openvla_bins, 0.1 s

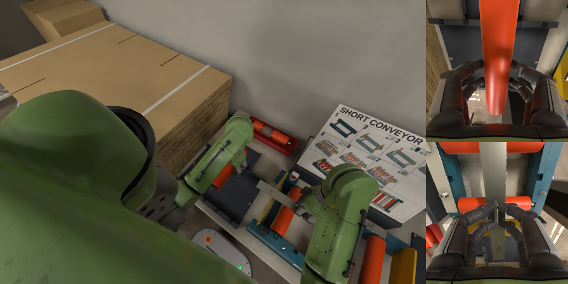R 316 237 600, 0 56 83, -60 66 -45, 0, tips 18 -9 145, 18 6 146, -18 7 146, -18 -8 146. L 69 100 705, -3 53 85, 80 52 -30, 42, tips 19 29 146, 18 -29 146, -18 -29 146, -18 29 146. Base. Camera 794, 0 -56 -83

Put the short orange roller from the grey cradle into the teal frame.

128 128 128 128 128 128 0 128 128 128 128 128 128 128 128 128 128 128 128 143 122 130 128 128 128 54 128 128 128 128 128 128 128 128 128 128 128 128 128 128 128
